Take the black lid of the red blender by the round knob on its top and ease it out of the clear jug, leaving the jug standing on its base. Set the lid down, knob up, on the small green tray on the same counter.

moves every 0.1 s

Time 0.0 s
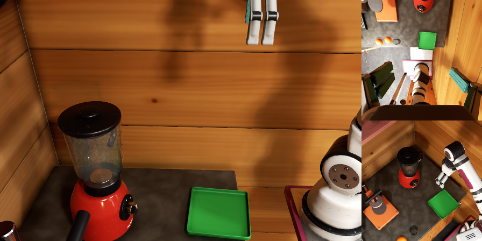C533 R536550407500600501504499600120e611532394

R501499500
R497501501
R492503501500500501494
R485508502
R478513502500500501495
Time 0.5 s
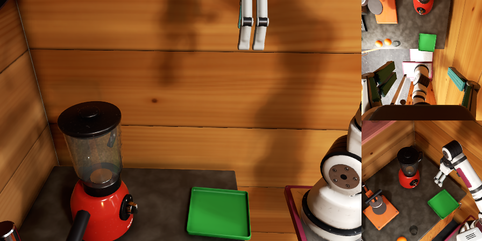C533 R531553408499600501504499600112e609532395

R469518504
R462521504500501501495
R458524505
R456525504500500502495
R456525505500500502500
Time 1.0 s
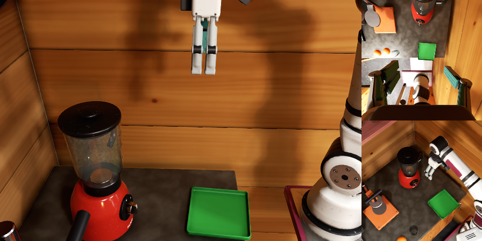C533 R510565410498600501505499600100e595532405

R456525505501501502495
R455526505
R455524504500500502495
R454523504500500502500
R455521504500500502496
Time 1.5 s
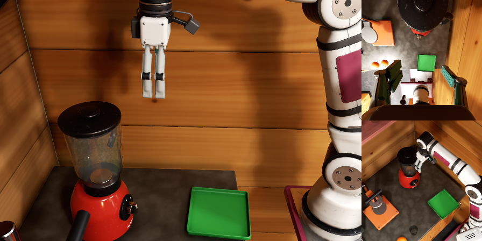C533 R485579412496600501506499600089e575537415

R454521505500500502500
R454519505501501502497
R452517504
R453515504500500502500
R457511504
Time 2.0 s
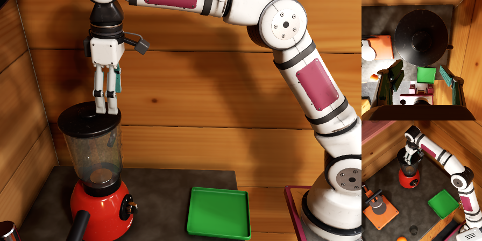C533 R459589415494600501507499600085e550549420

R464507503
R472504502501500501500
R481501502
R490499501
R497498501
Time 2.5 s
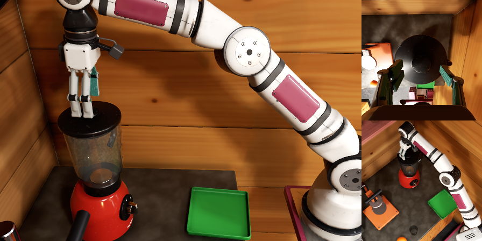C533 R448591416493600501507499600085e533563417

hold
hold
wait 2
R502498500
R502497500
R502496500
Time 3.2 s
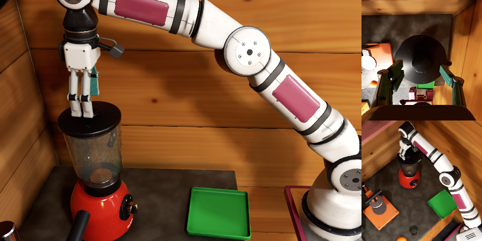C533 R448591416493600502507499600085e533563417

hold
hold
R501499500500500500492
R500500500
R499502500500500500489
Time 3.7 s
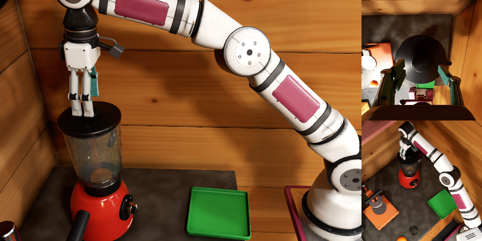C533 R448591416493600502507499600077e533563417

R499503500
R499503501500500500494
R499503501
R500504500
R501504500
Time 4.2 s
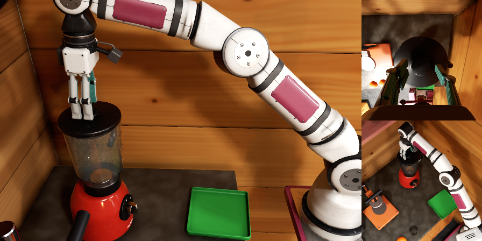C533 R447594416493600502507499600064e533563417

R501504500
R501503500
R501503500
R501503501e503499505
R501504501e504499506
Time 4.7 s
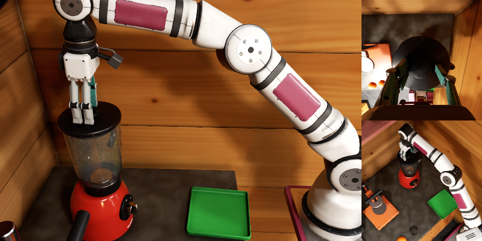C533 R446596416493600502507499600064e534562419

R501498500
hold
hold
hold
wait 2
R501498500500500501486
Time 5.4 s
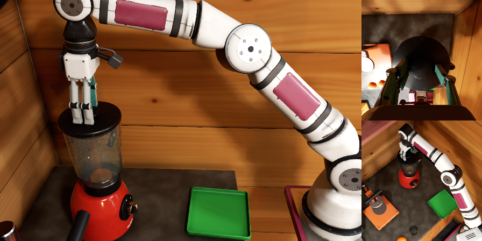C533 R446597416493600502507499600064e534562419

R501497500500500501460
R501497500500500500460
R501498501500500500460
R501499501500500500490
R501499501500500500490
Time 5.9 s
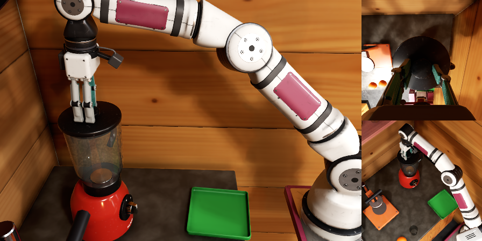C533 R447596416493600501507499600050e534562419

R501499500500500500490
hold
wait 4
R501497501
R501496501
R501494500
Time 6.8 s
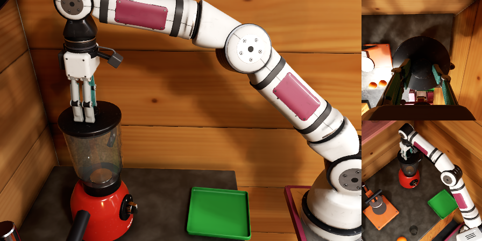C533 R446596417493600501507499600050e534562419

R501492500
R501490500
R501490500
R502490499
R502490500
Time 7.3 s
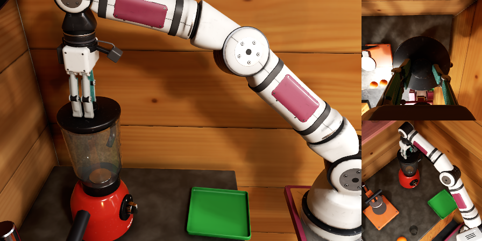C533 R447592416493600501507499600050e532563418

R501492500
R501494500
R501495499
hold
hold
hold
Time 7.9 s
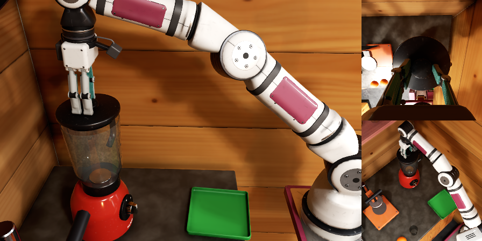C533 R446591416493600501507499600050e531565416

R508496502
R517494503
R529492504
R539492504
R549492505
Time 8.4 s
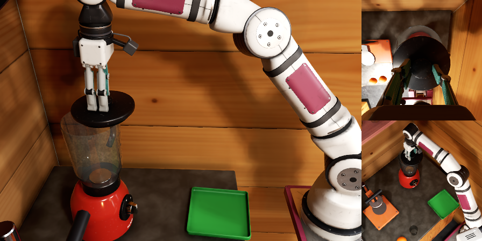C533 R457589417492600502507499600050e546552421

R556495506
R558498506
R558500505499500499500
R557503505
R557508506
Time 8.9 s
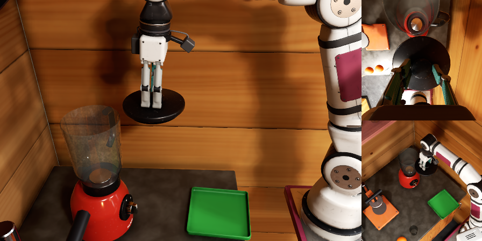C533 R487590420492600502507499600050e579535416

R553515505
R550522505
R545529505
R541535504499500500500
R535540503
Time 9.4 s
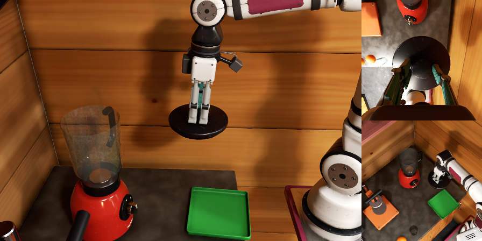C533 R511602422493600502507499600050e602532401

R531545503
R525548503
R521550502
R516552502
R513552502501501500500
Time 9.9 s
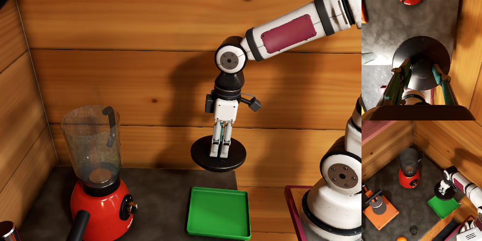C533 R525632424493600501507499600050e604532399

R510554501
R507553501
R505553501
R503553501
R501547501
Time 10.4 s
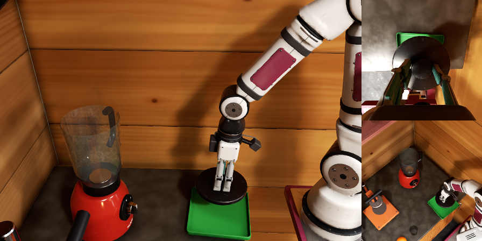C533 R529662424493600501507499600050e588533413

R501540500
R501530500
R501519500e479509512
R501507500
R501501500
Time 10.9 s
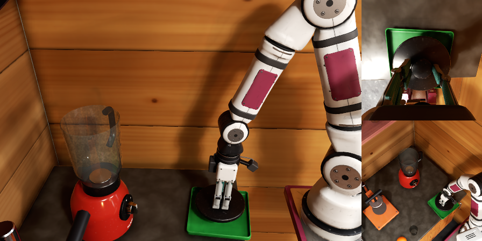C533 R529677424492600501507499600050e573538422

hold
R500498500
hold
hold
R500499500
R499499500
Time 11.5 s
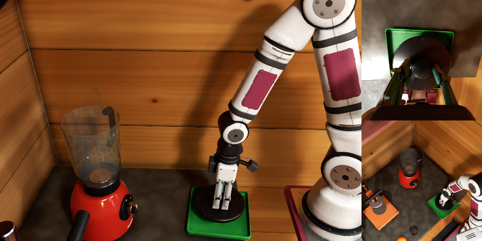C533 R528677424492600501507499600050e573538422

hold
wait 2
R501499500
R501501499
R502503498
R502504498
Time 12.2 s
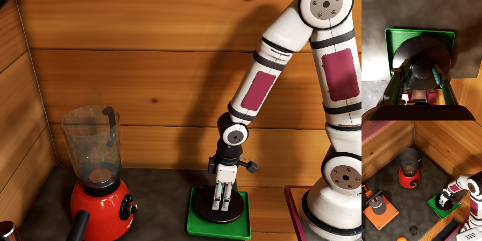C533 R528678424492600501507500600050e572539422

R501504499
R501504500
R501504500
R501503500
R501503500501500499500
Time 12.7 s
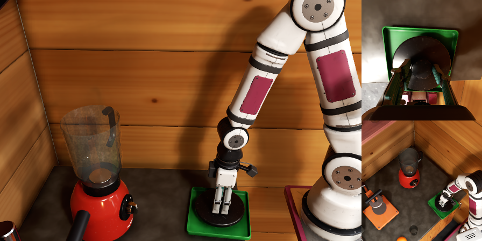C533 R528681424492600501507500600050e568540422

R501504500
R500498500499500500500
hold
R501498500
hold
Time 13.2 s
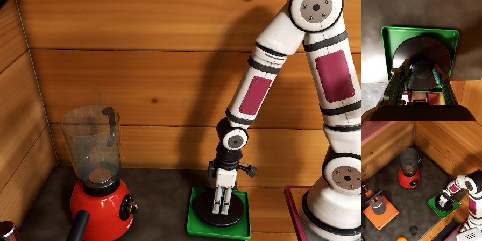C533 R528681424493600501507500600050e568540423

hold
hold
R500499500501500500524
hold
hold
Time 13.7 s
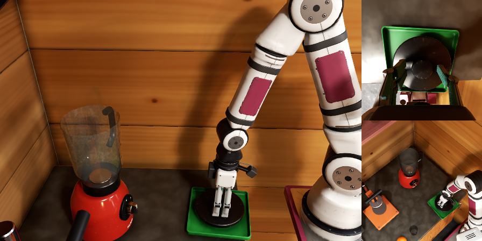C533 R528682424493600502507499600074e568540422

hold
R501497500500500500504
R501493500
R501488500500500500506
R501480499
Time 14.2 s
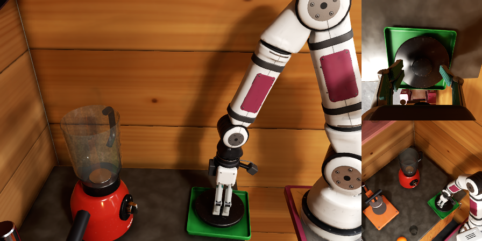C533 R529678424493600502507499600084e571539421

R500474499499500500507
R500467500
R500463500500500500505
R500466499
R500472499
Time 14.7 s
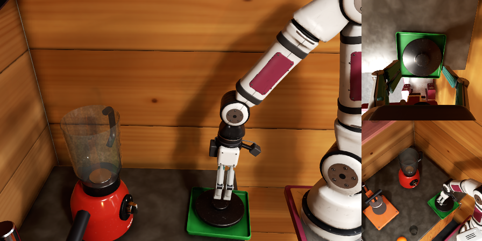C533 R528661423493600502507499600095e588533413

R500480500499500500500
R501486500
hold
R500497500
hold
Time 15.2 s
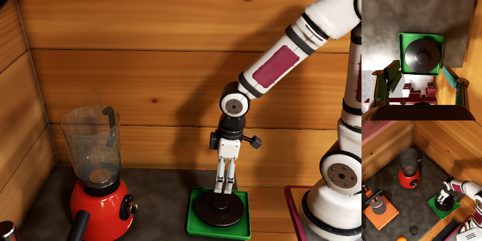C533 R528656423493600501507499600095e592532409

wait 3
R501499501
hold
hold
R501499500
hold
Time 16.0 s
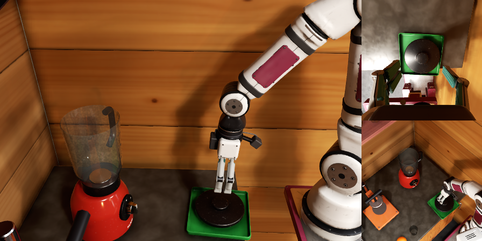C533 R529657423493600501507499600095e592532409

R501499500
hold
hold
hold
hold
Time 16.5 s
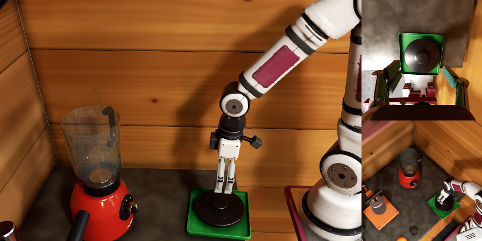C533 R529657423493600501507499600095e592532409

done
